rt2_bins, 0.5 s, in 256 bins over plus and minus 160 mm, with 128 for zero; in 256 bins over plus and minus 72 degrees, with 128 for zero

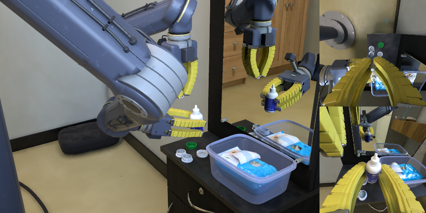R 568 -29 127, 96 6 -29, 6 -100 0, 32. L 544 45 195, 0 1 -100, 95 31 0, 4. Camera 199 -868 568, 27 88 -39, 95 -31 -3

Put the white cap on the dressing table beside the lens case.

0 128 128 128 128 128 128 253 122 154 64 127 128 92 255
